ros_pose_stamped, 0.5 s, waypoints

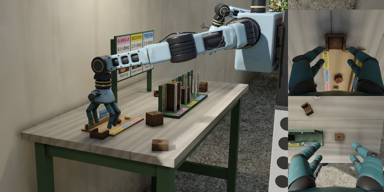R 351 -368 239, 26 0 -97, 0 -100 0, 74, tips 19 -45 131, 19 45 131, -19 45 131, -19 -45 131. L 522 488 49, 2 2 -100, 100 -2 2, 61, tips 18 38 131, 19 -39 132, -19 -39 131, -19 39 131. Base. Camera -214 1718 498, 41 -88 -24, -91 -42 0
right_pose: {position: {x: 0.3512, y: -0.3679, z: 0.2394}, orientation: {x: 0.991, y: 0.001, z: 0.132, w: 0.002}}
right_gripper: {position: 0.0743}
right_thumb: {thumb_x: 0.0187, thumb_y: -0.0453, thumb_z: 0.1310}
right_index: {index_x: 0.0186, index_y: 0.0453, index_z: 0.1312}
right_middle: {middle_x: -0.0186, middle_y: 0.0455, middle_z: 0.1306}
right_ring: {ring_x: -0.0186, ring_y: -0.0454, ring_z: 0.1313}
left_pose: {position: {x: 0.5217, y: 0.4877, z: 0.0495}, orientation: {x: -0.714, y: -0.700, z: -0.014, w: 0.002}}
left_gripper: {position: 0.0611}
left_thumb: {thumb_x: 0.0185, thumb_y: 0.0384, thumb_z: 0.1314}
left_index: {index_x: 0.0186, index_y: -0.0389, index_z: 0.1316}
left_middle: {middle_x: -0.0186, middle_y: -0.0389, middle_z: 0.1310}
left_ring: {ring_x: -0.0186, ring_y: 0.0389, ring_z: 0.1310}
base: {forward: 0.0000, left: 0.0000, turn_left: 0.000}

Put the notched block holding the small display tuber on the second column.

right_pose: {position: {x: 0.3510, y: -0.3682, z: 0.2394}, orientation: {x: 0.991, y: 0.001, z: 0.132, w: 0.001}}
right_gripper: {position: 0.0744}
right_thumb: {thumb_x: 0.0187, thumb_y: -0.0455, thumb_z: 0.1310}
right_index: {index_x: 0.0186, index_y: 0.0453, index_z: 0.1311}
right_middle: {middle_x: -0.0186, middle_y: 0.0456, middle_z: 0.1306}
right_ring: {ring_x: -0.0186, ring_y: -0.0453, ring_z: 0.1314}
left_pose: {position: {x: 0.5232, y: 0.3872, z: 0.0658}, orientation: {x: -0.716, y: -0.692, z: -0.066, w: -0.060}}
left_gripper: {position: 0.0260}
left_thumb: {thumb_x: 0.0185, thumb_y: 0.0195, thumb_z: 0.1292}
left_index: {index_x: 0.0186, index_y: -0.0145, index_z: 0.1273}
left_middle: {middle_x: -0.0186, middle_y: -0.0147, middle_z: 0.1278}
left_ring: {ring_x: -0.0186, ring_y: 0.0146, ring_z: 0.1278}
base: {forward: 0.0000, left: -0.0001, turn_left: 0.000}
